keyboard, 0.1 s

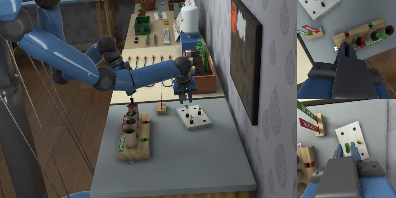R 98 776 1511, 6 90 44, 100 -9 4, 28. L -135 704 1483, 38 90 -23, -52 0 -86, 15. Base. Camera 880, -4 45 89, 100 9 0

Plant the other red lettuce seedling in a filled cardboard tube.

L> x2
